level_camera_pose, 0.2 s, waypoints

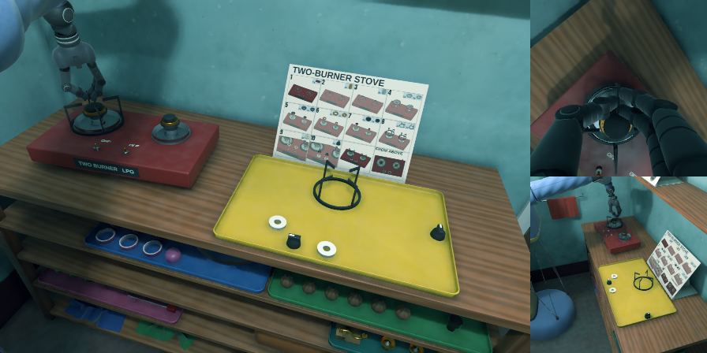R -537 519 1059, -3 98 21, 85 -9 52, 0, tips 0 -12 175, 15 8 178, -15 9 178. Base. Camera 677, 3 61 79, 100 -5 0
R366630515497598521585491552000t500500500i500500500m500500500 B500500500

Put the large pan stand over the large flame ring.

R366630515497598521585492552003t500497500i500504500m500504501
